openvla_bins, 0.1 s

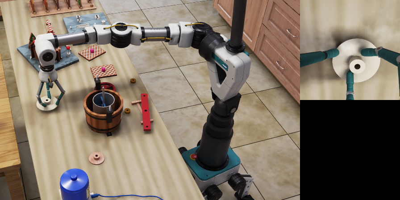R -475 8 2028, -9 74 67, -98 -19 8, 49, tips 0 -31 200, 27 16 200, -27 16 200. Base. Camera 1435, 6 -73 -68

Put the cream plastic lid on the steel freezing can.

125 127 129 128 127 129 72 128 128 128 128 128 128 128 128 128 128 128 128
